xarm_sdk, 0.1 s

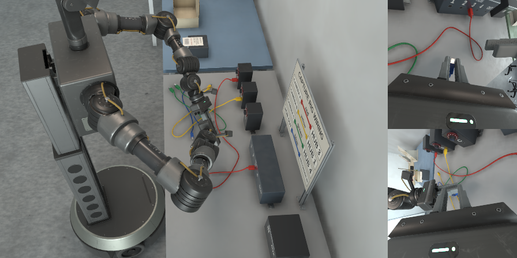R 488 -204 948, 49 68 -55, 17 -69 -70, 25. L 499 -142 885, 20 -68 -71, -69 -61 39, 13. Base. Camera 68 -1086 2139, 22 59 -78, 94 -35 0
right.set_servo_cartesian([488.0, -204.4, 948.3, -128.0, -26.9, -16.0])
right.set_gripper_position(191)
left.set_servo_cartesian([499.4, -142.0, 885.4, 151.2, -36.1, -30.3])
left.set_gripper_position(98)
base.move(0.0, 0.0, 0.0)

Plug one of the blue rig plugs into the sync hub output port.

right.set_servo_cartesian([493.7, -193.4, 942.1, -127.8, -26.8, -15.8])
left.set_servo_cartesian([505.4, -144.7, 892.9, 146.4, -34.9, -18.5])
left.set_gripper_position(0)
